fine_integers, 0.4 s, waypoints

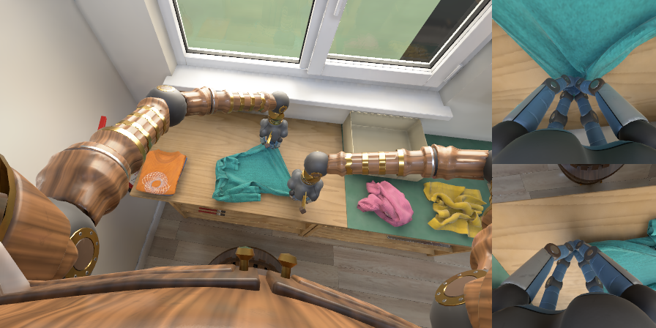R 453 -160 877, 0 0 -100, 77 64 0, 1, tips 0 -8 181, 10 -1 183, 0 12 181, -11 -1 181. L 704 -20 863, -1 0 -100, -57 82 0, 0, tips 0 9 181, 10 1 181, 1 -8 183, -9 1 183. Base. Camera 102 8 1765, 46 7 -88, 15 -99 0
45277,-15994,87740,-13328,-28433,-53,82,0,-818,18063,1043,-102,18345,41,1224,18080,-1100,-103,18063,70422,-1966,86328,9363,-29935,-29,0,0,947,18051,1044,119,18094,98,-760,18275,-892,70,18333,0,0,0

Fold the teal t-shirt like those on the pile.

44779,-16325,87825,-13343,-28443,0,0,0,2182,15889,-3664,-19,14840,45,-2919,14869,3070,46,14856,73149,-569,86297,9442,-29969,-20,0,0,-2093,15956,-3204,13,14879,-7,3895,14863,3916,-22,14829,-3,8,4
